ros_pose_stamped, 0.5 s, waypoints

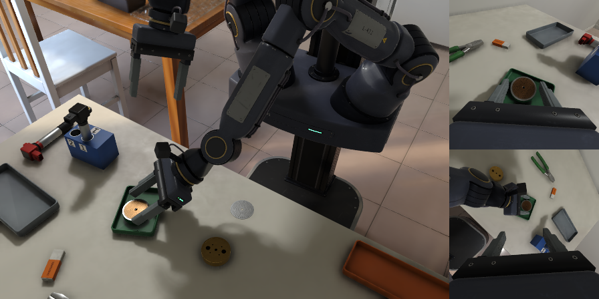R 488 -191 235, 42 1 -91, 73 -60 33, 79. L 618 -171 32, 57 -59 -57, -72 -70 0, 64. Camera 968 245 694, -62 -36 -70, -51 86 0
right_pose: {position: {x: 0.4876, y: -0.1906, z: 0.2346}, orientation: {x: 0.873, y: 0.437, z: 0.197, w: 0.092}}
right_gripper: {position: 0.0793}
left_pose: {position: {x: 0.6176, y: -0.1709, z: 0.0316}, orientation: {x: 0.817, y: -0.347, z: 0.425, w: 0.178}}
left_gripper: {position: 0.0645}

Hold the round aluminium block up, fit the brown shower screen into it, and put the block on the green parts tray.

right_pose: {position: {x: 0.4874, y: -0.1902, z: 0.2347}, orientation: {x: 0.873, y: 0.437, z: 0.197, w: 0.091}}
left_pose: {position: {x: 0.5823, y: -0.1348, z: 0.1072}, orientation: {x: 0.848, y: -0.360, z: 0.357, w: 0.153}}
left_gripper: {position: 0.0855}
